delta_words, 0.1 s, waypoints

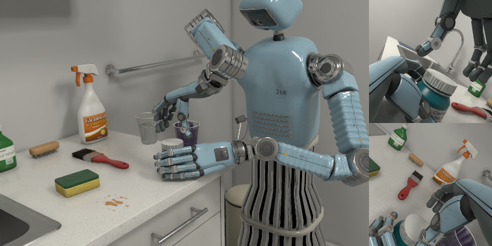R -35 301 1007, 0 100 0, -77 0 63, 85, tips 19 44 128, 25 146 127, 7 145 127, -11 147 122, -27 148 106. L -44 381 1013, -74 34 58, 66 19 73, 99, tips 16 -31 128, 25 -147 127, 6 -147 127, -11 -148 123, -28 -151 106. Camera 420, -1 27 96, 100 4 0

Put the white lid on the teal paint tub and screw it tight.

R right 1 up 21 away 3 ccw 1 open 1t499494499i499500500m500500500r500500500l500501499 L right 1 up 2 tipaway 0 open 1t500500500i500499500m500500500r500500500l500501500
